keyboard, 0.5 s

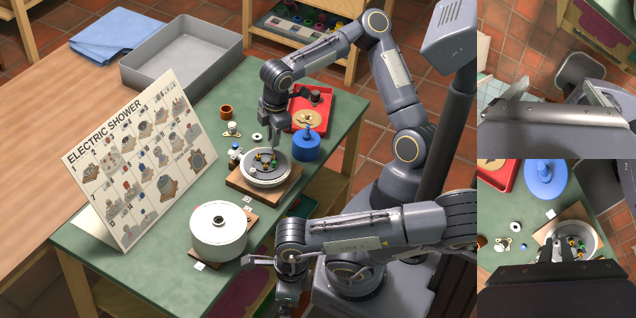R 95 1168 1244, 0 100 0, 43 0 -90, 16. L 104 1165 721, 0 100 0, 14 0 99, 110. Base. Camera 1277, 0 71 71, 100 0 0

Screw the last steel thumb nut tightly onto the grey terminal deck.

R> f7 x16
